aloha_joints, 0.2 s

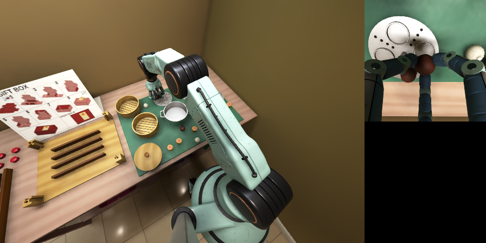R joints -25 59 57 -2 60 -54, 602 281 68, 0 0 -100, 18 98 0, 26, tips 0 -21 146, 18 10 146, -18 10 146. Torso joints 321. Base. Camera 33 200 705, 48 -8 -87, -16 -99 0
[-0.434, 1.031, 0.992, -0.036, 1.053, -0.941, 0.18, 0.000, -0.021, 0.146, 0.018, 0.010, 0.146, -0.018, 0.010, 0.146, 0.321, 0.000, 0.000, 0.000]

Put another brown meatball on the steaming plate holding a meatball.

[-0.432, 1.041, 0.996, -0.036, 1.038, -0.942, 0.08, 0.000, -0.014, 0.144, 0.008, 0.004, 0.142, -0.008, 0.005, 0.142, 0.321, 0.000, 0.000, 0.000]
